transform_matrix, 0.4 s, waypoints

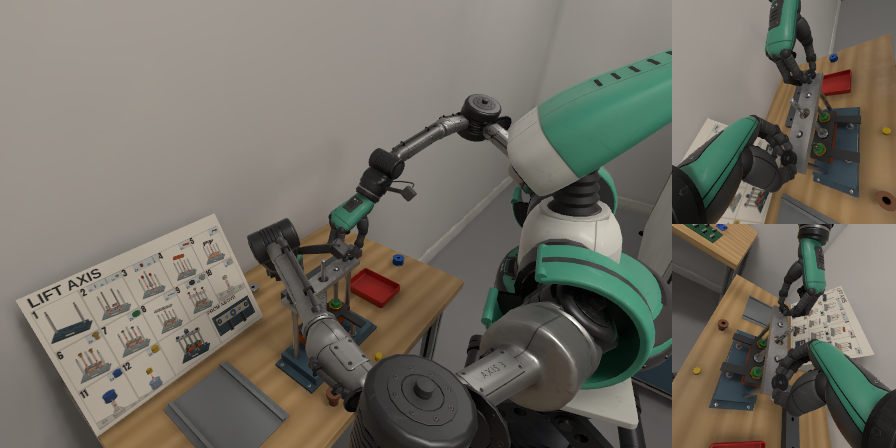R 460 12 984, -1 -1 -100, 52 86 -1, 20, tips 15 30 124, 24 64 125, 6 64 124, -10 41 57, -22 42 51. L 500 194 985, 2 0 -100, -47 88 -1, 20, tips 16 -30 124, 24 -64 125, 6 -64 125, -10 -41 57, -21 -41 52. Base. Camera 160 678 1498, 39 -77 -51, -89 -46 1
right matrix: -0.856 0.517 -0.006 0.460 0.517 0.856 -0.009 0.012 0.001 -0.011 -1.000 0.984; gripper: 0.020; thumb: 0.015 0.030 0.124; index: 0.024 0.064 0.125; middle: 0.006 0.064 0.124; ring: -0.010 0.041 0.057; little: -0.022 0.042 0.051
left matrix: -0.880 -0.474 0.018 0.500 -0.474 0.880 0.001 0.194 -0.016 -0.007 -1.000 0.985; gripper: 0.020; thumb: 0.016 -0.030 0.124; index: 0.024 -0.064 0.125; middle: 0.006 -0.064 0.125; ring: -0.010 -0.041 0.057; little: -0.021 -0.041 0.052
base: 0.000 0.000 0.000

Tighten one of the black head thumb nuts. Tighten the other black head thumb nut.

right matrix: -0.299 0.954 -0.002 0.461 0.954 0.299 -0.003 0.014 -0.002 -0.003 -1.000 0.986; gripper: 0.004; thumb: 0.018 0.051 0.117; index: 0.022 0.055 0.122; middle: 0.005 0.056 0.121; ring: -0.010 0.043 0.056
left matrix: -0.991 0.135 0.014 0.500 0.135 0.991 -0.008 0.193 -0.015 -0.006 -1.000 0.987; gripper: 0.005; thumb: 0.015 -0.045 0.119; index: 0.023 -0.056 0.123; middle: 0.006 -0.058 0.123; ring: -0.010 -0.044 0.055
